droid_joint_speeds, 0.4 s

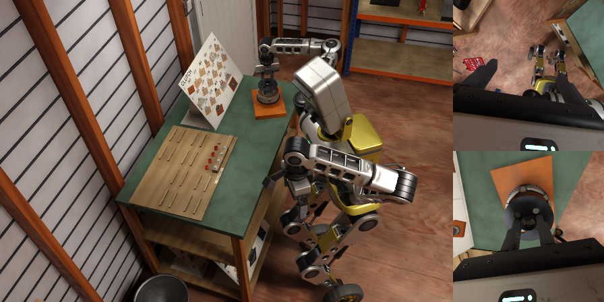R joints 76 136 -81 106 99 -87 70, 97 -600 149, -1 1 -100, -99 15 1, 30. L joints 6 143 28 94 -30 109 -154, 283 287 466, 0 0 -100, 0 -100 0, 110. Torso joints 367. Base. Camera 550 980 1527, -9 -66 -75, -97 24 -10

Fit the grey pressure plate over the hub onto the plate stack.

[0.01, 0.00, -0.05, 0.01, -0.02, 0.04, 0.01, 1.00, 0.00, 0.00, 0.00, 0.00, 0.00, 0.00, 0.00, 0.00, 0.000, 0.000, 0.000, 0.000]
